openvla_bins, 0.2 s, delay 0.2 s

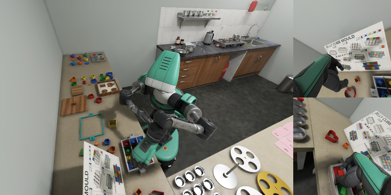R 11 386 816, -6 78 63, -36 57 -74, 9, tips 15 29 124, 15 61 126, 7 45 63, -10 43 55, -22 42 51. L -32 273 566, -6 77 64, 67 -44 60, 17, tips 15 -25 124, 16 -69 125, 6 -43 74, -10 -40 66, -22 -39 59. Base. Camera 854, 7 -77 -64

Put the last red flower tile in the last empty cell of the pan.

128 128 128 128 128 128 0 128 127 128 128 129 128 128 128 128 128 128 128 128 128 128 128 128 128 128 128 128 45 128 128 128 128 128 128 128 128 128 128 128 128 128 128 128 128 128 128
